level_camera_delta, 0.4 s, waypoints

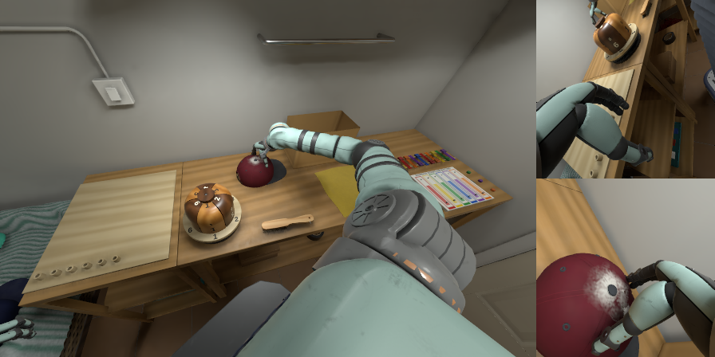R -14 536 592, -1 100 1, -61 -1 79, 81, tips 13 -11 103, 18 88 105, 4 88 106. L -477 492 -26, 0 100 -1, -46 -1 -89, 61, tips 13 -2 104, 17 -76 105, 3 -76 106. Base. Head -41 46. Camera 1437, 3 75 67, 100 -4 0

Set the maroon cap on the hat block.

R509503483499477499500t500500500i501498501m501500500 L500500500500500500499t500500500i500499500m500500500 B500500500
